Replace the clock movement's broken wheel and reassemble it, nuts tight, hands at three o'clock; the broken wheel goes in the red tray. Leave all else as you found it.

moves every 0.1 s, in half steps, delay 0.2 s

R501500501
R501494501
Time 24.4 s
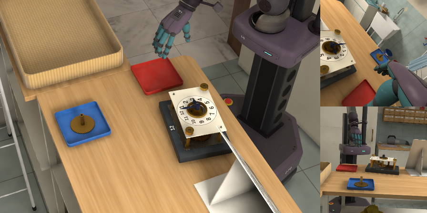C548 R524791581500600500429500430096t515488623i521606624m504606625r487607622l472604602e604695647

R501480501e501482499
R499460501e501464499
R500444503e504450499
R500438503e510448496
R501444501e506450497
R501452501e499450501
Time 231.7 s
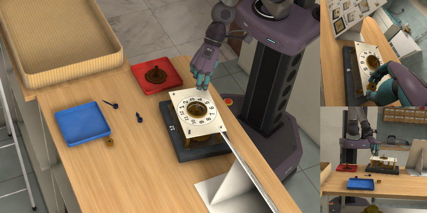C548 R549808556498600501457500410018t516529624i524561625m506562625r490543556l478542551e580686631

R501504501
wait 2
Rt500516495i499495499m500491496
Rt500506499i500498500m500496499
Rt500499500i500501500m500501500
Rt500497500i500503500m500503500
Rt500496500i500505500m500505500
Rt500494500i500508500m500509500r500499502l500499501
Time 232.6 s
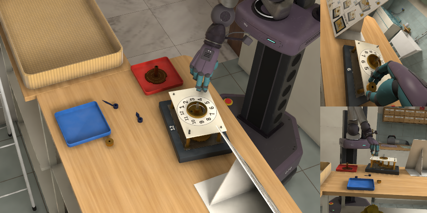C548 R549810556498600501457500410023t516526625i524563625m506564625r490543556l478542551e578687631

Rt500496500m500507500r500498506l501498505
Rt500499500m500503500r500499504l500498504
Ri500502501r500497504l501498506
Rr500498504
R503498503i500501500l501500504
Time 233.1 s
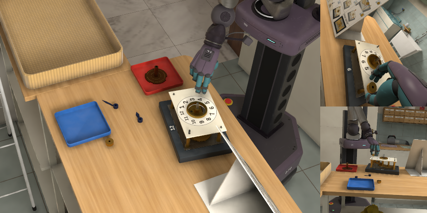C548 R549810556498600501457500410034t516522625i524571625m506571625r490541561l478539556e578687631

R526500508t499500500l500500502
R545500514r500501502
R527500518
R485498521
R449498529
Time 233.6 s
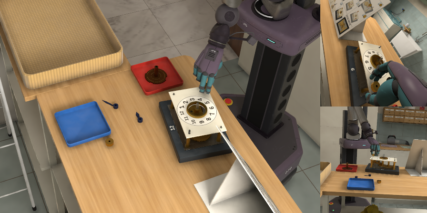C548 R554810558497600501457499410036t515522625i524571625m507574626r490540565l478539560e579686633

R438498535m499494498
R449498503m499493498
R466500464i499494499m500498499
R497500449m500501501
R525500463i500499500
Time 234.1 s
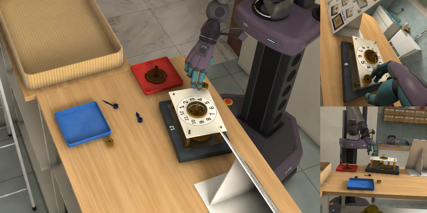C548 R544810559498600500457499410034t515522625i524572625m506570625r490540566l478539560e575688633

R539498477
R544498478t504502500
R550500501t507505499
R553500532t508508499
R520500548t504506499
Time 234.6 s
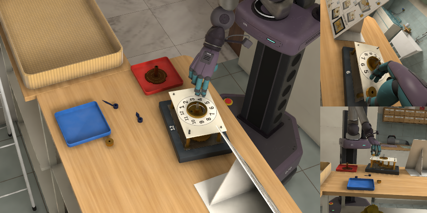C548 R551810553498600501457500410038t514518625i524571625m506571626r490540566l478539560e579687627

R478498543t500501500
R447498535t498499500
R437498536
R449498503m499494498
R466500464m500498499
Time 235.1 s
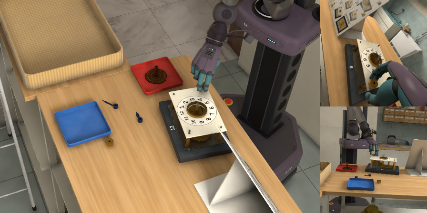C548 R548810560498600500457499410037t516523624i525576626m506573626r490540566l478539560e576687636

R497500449i499496500
R526500464i500499500m500501500
R541498478
R545498477i500501500
R551500499t506505500e516494498
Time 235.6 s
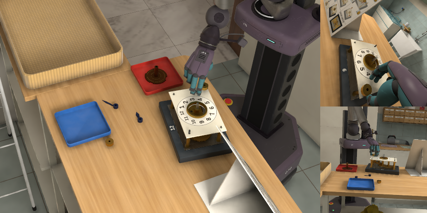C548 R547810554498600501457500410038t510518624i524570625m506571625r490540566l478539560e577687629

R550500532t507508500e513490530
R519500549e499494544
R478498543t500501500e486502540
R448498536t498499500e475508534
R438500535m499496499
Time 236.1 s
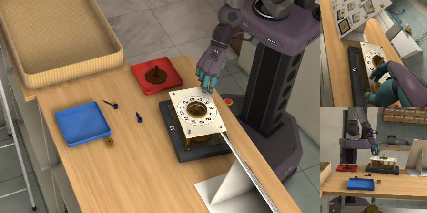C548 R553810558497600500457499410035t517523624i524571625m507575626r490540566l478539560e578686633

R449498503m499494499
R464500462i499494499
R497498449m500499500
R526500464i500499500m500501500
R541498478
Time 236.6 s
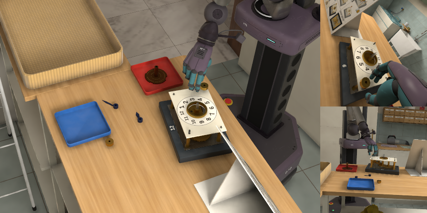C548 R544810556498600501457500410033t515522624i524571625m506570625r490540566l478539560e575688630

R546498478
R551500499t507504500
R551500530t507508500
R519500549
R478498543t500501500
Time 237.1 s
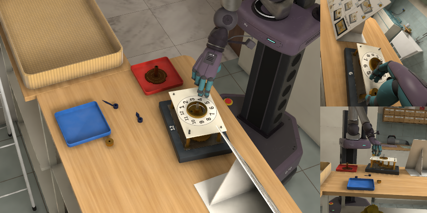C548 R553810554497600501457500410035t516522624i524571625m506572625r490540566l478539560e578687629

R448498536t499499500
R437500536
R449500503t499499500m500494499
R464500462
R498498448i499496499m500499500
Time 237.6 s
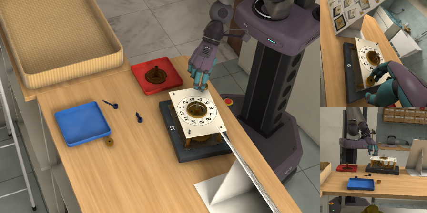C548 R545810561497600501457499410036t516522624i525574626m506572625r490540566l478539560e575687636

R525498466i500499500m500501500
R531498491
Ri500501500
Rt505504500
Rt505505500
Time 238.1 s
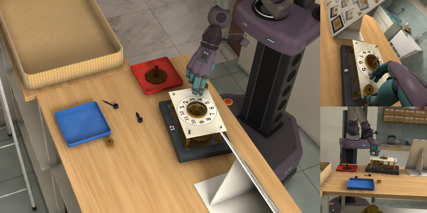C548 R547810555497600501457500410037t511519624i524571625m506571625r490540566l478539560e577687630

Rt506505499
Rt506506499
Rt506507499
R506500494
R515500481t504508499
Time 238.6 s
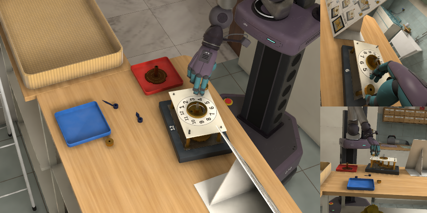C548 R547810555498600501457500410038t515519624i524571625m506572625r490540566l478539560e577687629

R531500483t504509499
R547498512t503510499
R540498542t501509499
R502498549t498499500
R464498540t497496501
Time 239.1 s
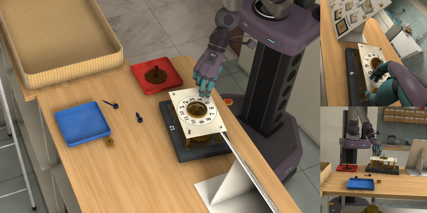C548 R554810557497600501457500410029t519528624i524571625m506572625r490540566l478539560e578687631

R442500536t497495501
R442500525m499494499
R455498486i499497500m499495499
R477498455i498494500m500499500
R509498453
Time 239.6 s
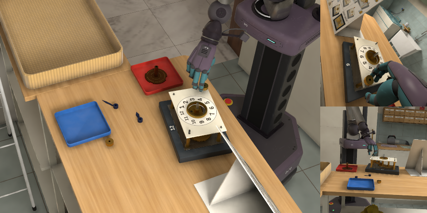C548 R545810561498600501457499410034t515523625i524573625m506571625r490540566l478539560e574688636

R532500470
R542500477i501500500e518496476
R546500484e517496483
R552500512t507506499e514492511
R542500540t506508499e508492538
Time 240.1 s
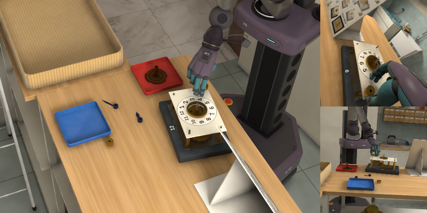C548 R550810553498600501457500410038t513518625i524571626m506571625r490540566l478539560e578687628

R503498548t502503499e493498544
R464498540t499500500e483504537
R441498537e476508533
R442500525
R455498486m499495499
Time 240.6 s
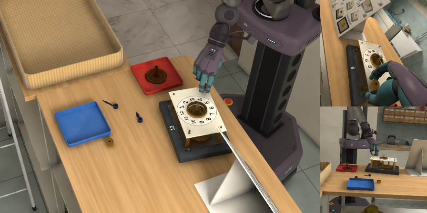C548 R549810560497600500457499410036t516523624i525574626m507575626r490540566l478539560e576687635

R477500455i498494499m500499500
R509500453
R532500470i500500499
R542498477i500501500
R546498484i500501500
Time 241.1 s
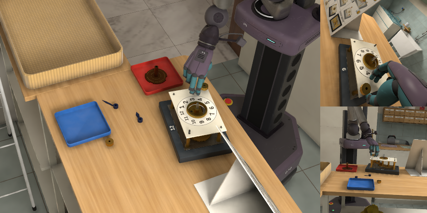C548 R545810555497600501457500410035t510520624i524570625m506571625r490540566l478539560e576688629

R554500513t508506500
R542500540t507509500
R503500548t502503500
R465498539t499500500
R442498536
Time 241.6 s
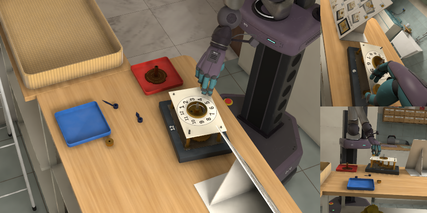C548 R554810557497600501457499410033t517524624i524571625m507573626r490540566l478539560e578686632

R441500526
R453498488t499499500m499495499
R477500455i499494499m500499499
R509498453i500498500
R532500470m500501500
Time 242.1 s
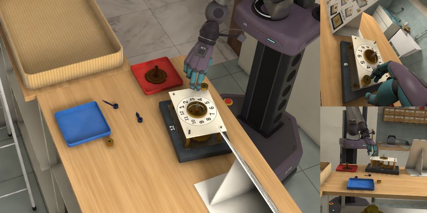C548 R544810556498600501457500410034t515522624i524571625m506571625r490540566l478539560e574688632

R542498477
R546500484t505502500
R554500513t507506500e514492511
R542500540t506509500e509492537
R503498548t501503500e498496542
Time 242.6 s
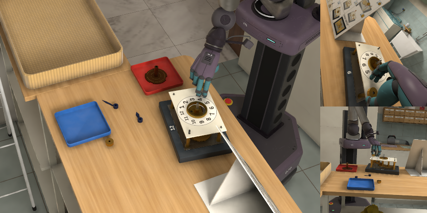C548 R552810553498600501457500410036t515520624i524571625m506571625r490540566l478539560e578687628

R462498539t499500500e483504537
R442498536
R442500525t499499500m499494499
R455498486m499495499
R477500455i498494499m500499500
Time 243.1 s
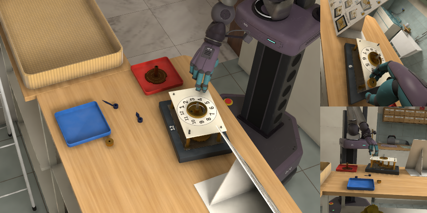C548 R546810561498600500457499410035t515523624i525575626m506571625r490540566l478539560e575687636

R509498453
R529500476i500499500
Ri500501500
Rt505502500
Rt506503500i500501500
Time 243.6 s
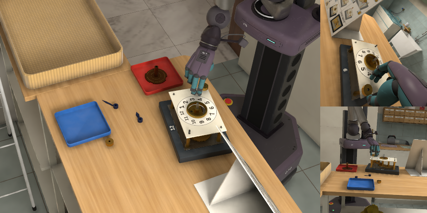C548 R547810555497600501457500410036t511520624i523571625m506571625r490540566l478539560e576688629

Rt506504500
Rt506505499
Rt506506499
R504498499t506507499
R511498489
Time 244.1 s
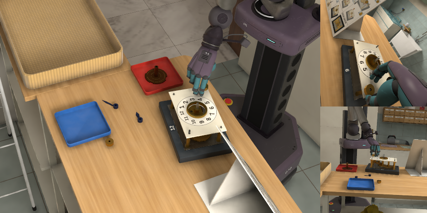C548 R547810555498600501457500410037t514519624i523571625m506571625r490540566l478539560e576688629

R522498477t505508499
R538498492t504509499
R550500526t503510499
R527500549t500505499
R486498545t497498500
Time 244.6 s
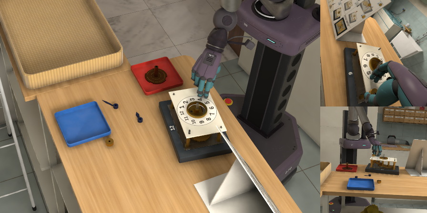C548 R554811555498600501457500410029t519527624i523571625m506571625r490540566l478539560e578687629

R451498536t496495501
R438500537
R446500512m499494498
R460498469i499495500m499497499
R491498449i499495500m499500500
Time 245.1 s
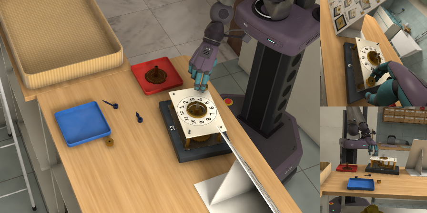C548 R546810561498600500456499410036t515523624i524575626m506571625r490540566l478539560e574688636

R521500459i500499500m500501501
R539500477
R544498475
R549498492t506504500
R554500525t507508500
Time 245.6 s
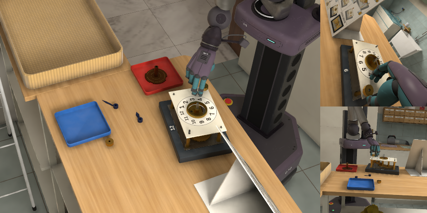C548 R549810553498600501457500410041t511516625i524571625m506572626r490540566l478539560e577688628

R529500548t505508499
R486498545t500502500
R451498536t498499500
R438500537t498498500
R446500512m499494498
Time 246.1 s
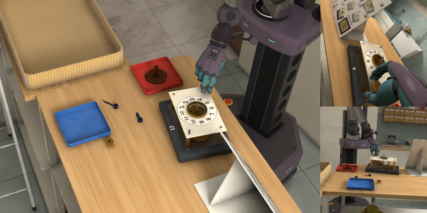C548 R551810559497600500457499410035t516524625i524571625m507576627r490540566l478539560e576687634

R460498469m500497499
R491498449i499494499m500499500
R522500460i500499500m500501500
R539500477
R542498477
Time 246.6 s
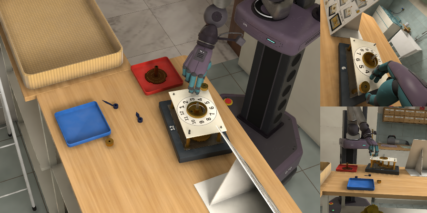C548 R545811555498600501457500410035t512521624i524570625m506571625r490540566l478539560e575688630

R548500494t506504500e515494493
R553500526t507508500e513490524
R527500546t505508499e501492542
R486498545t500502500e489500540
R452498535t499499500e479506533
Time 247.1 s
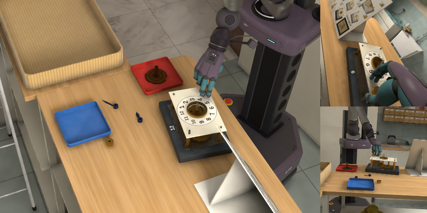C548 R554810557497600501457499410033t517524624i524571626m506573625r490540566l478539560e578687631

R438500537t498498500
R448498510m499494499
R460498469m500497500
R491498449i499495499m500499500
R521500462
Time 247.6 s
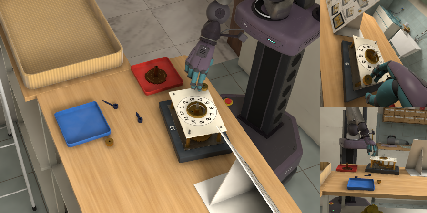C548 R544810559498600500456499410034t515522624i524572626m506571625r490540566l478539560e574688634

R539500477i499500500m500501500
R544500475i500501500
R549500492t506504500
R554500525t507508500
R527498546t505508500
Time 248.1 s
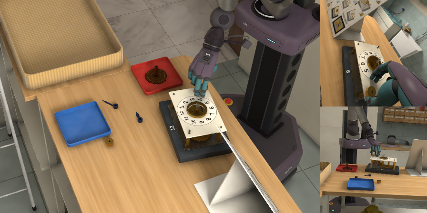C548 R550811553498600501457500410040t512517625i524571625m506572625r490540566l478539560e577688627

R486498545t501502500
R452498537t499499500
R438500537
R446498512m499494499
R457498469i498495500m500496499
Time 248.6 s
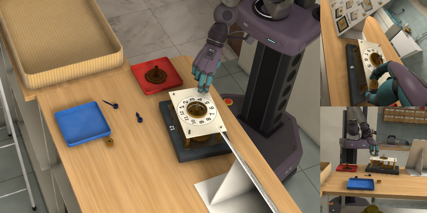C548 R549811560498600500457499410037t516523624i525576626m506574626r490540566l478539560e575688636

R492500456i499495500m500499500
R527500476i500499500
R538500504
R528498511
hold
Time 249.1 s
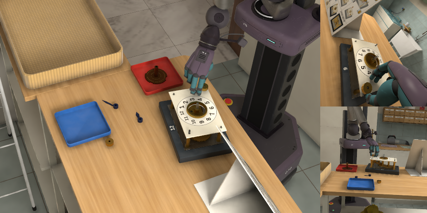C548 R547811556498600501457500410034t515522624i524571625m506571625r490540566l478539560e575688632

hold
hold
Rt500502500i500497500m500498500
Rt500505500i500495500m500495500
Ri500495500m500495500
Rt500505500i500495500m500495500
